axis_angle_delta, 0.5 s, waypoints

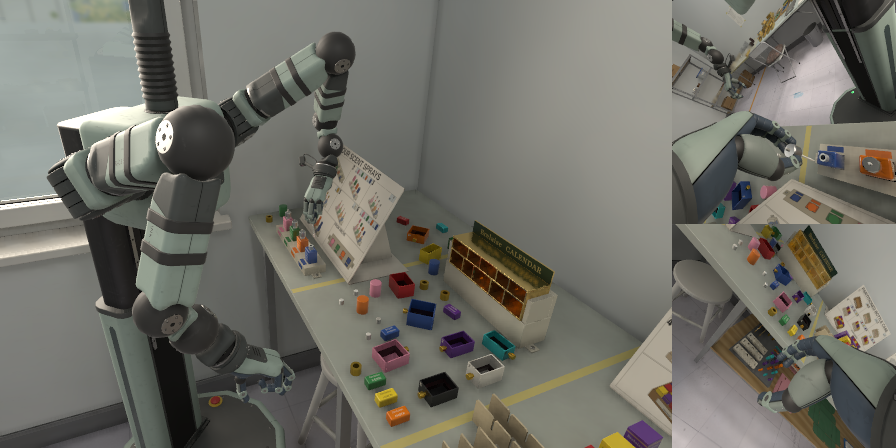R 384 -239 100, 0 -1 -100, 74 68 -1, 48, tips 13 9 105, 20 69 105, 6 70 105, -8 33 55. L 251 294 162, -1 1 -100, -2 100 1, 12, tips 13 -26 104, 20 -51 106, 6 -51 104, -8 -36 47. Base. Camera 678 -715 708, -30 84 -46, 94 35 2

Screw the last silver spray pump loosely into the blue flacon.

right position: 0.0 0.0 0.0; gripper: 4.8; thumb: 0.0 0.0 0.0; index: 0.0 -0.1 0.0; middle: 0.0 0.0 0.0; ring: 0.0 0.0 0.0
left position: -0.5 -0.4 -1.3; rotation: -0.73 -0.07 -0.68 1.3; gripper: 0.0; thumb: 0.2 -1.0 -0.3; index: -0.1 0.7 -0.2; middle: 0.0 0.3 -0.1; ring: 0.0 0.0 0.0
base: 0.0 0.0 0.0
